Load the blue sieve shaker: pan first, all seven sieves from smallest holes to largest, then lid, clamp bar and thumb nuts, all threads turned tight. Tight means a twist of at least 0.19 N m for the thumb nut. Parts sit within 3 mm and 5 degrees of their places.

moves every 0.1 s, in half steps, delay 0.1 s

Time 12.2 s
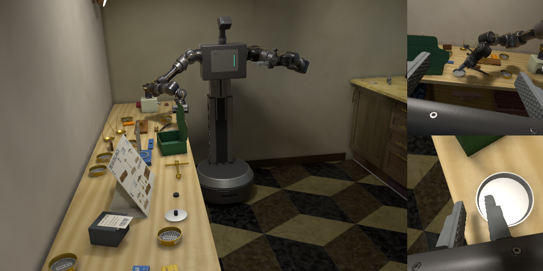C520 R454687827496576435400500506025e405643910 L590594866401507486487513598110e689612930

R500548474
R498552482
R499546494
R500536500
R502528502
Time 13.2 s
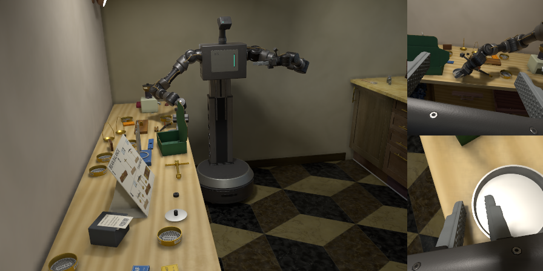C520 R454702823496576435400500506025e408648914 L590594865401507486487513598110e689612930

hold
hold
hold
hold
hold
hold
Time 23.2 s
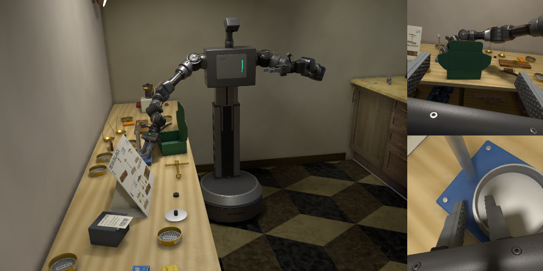C520 R410693713466576445416502555025e425631815 L596594795401507487488513598110e696612858

R522420499500502500500e493482495
R531408496e500480488
R539404493502502500500e511478477
R540406491502504500500
R536404487502506500500
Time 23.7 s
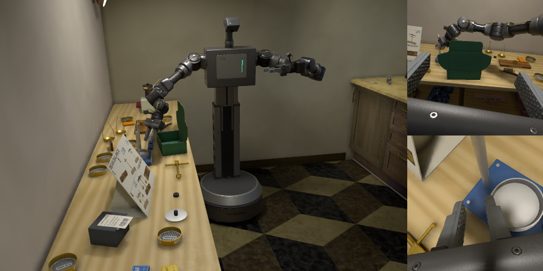C520 R417671712465576445417502556025e424626814 L596594795401507487488513598110e696612858

R523412483502510498500
R511426481504510499500
R502442482504510501500
R498456484502510500500
R497476492
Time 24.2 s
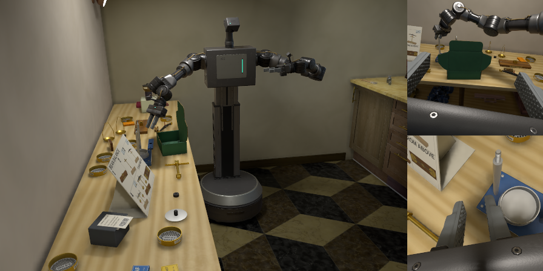C520 R421652708461577450422500562025e431617804 L596594795401507487488513598110e696612858

hold
hold
hold
R500500500 B501500500
B504500500
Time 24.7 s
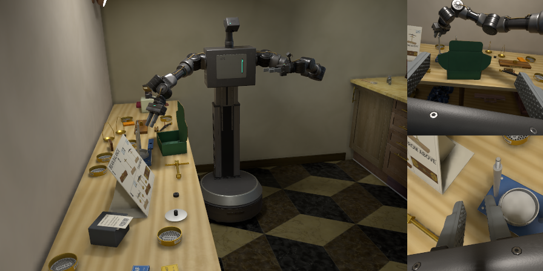C520 R420650707460577451423501564025e432614802 L596594795401507487488513598110e696612858

B509500500
B514500500
B519500500
B523500500
B528500500
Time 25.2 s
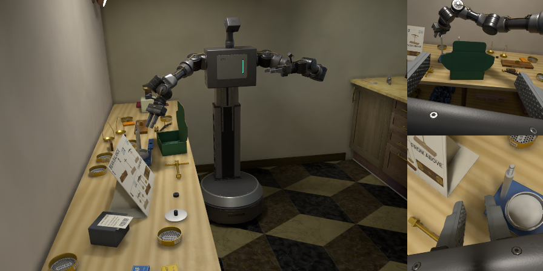C520 R421650701460577451423501564025e433614797 L597594789401507487488513598110e697612853

B532500501
B536500501
B541500501
B545500500
B550500501
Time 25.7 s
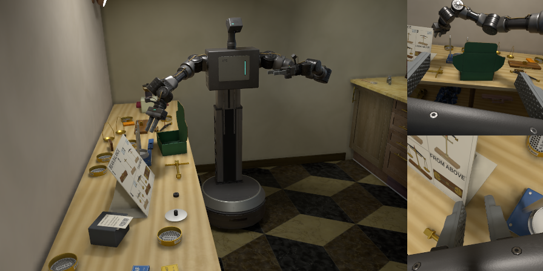C520 R424650682460577451423501563025e435614780 L599594771401507487488513598110e699612836

B553500501
B556500501
B560500501
B563500501
B566500501
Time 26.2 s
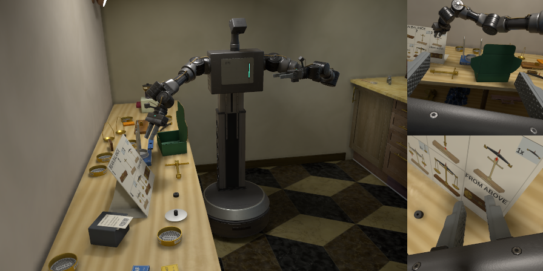C520 R427650653460577450423501563025e438614752 L603594742401507487488513598110e702612809

B568500501
B571500501
B573500502
B574500502
B577500502
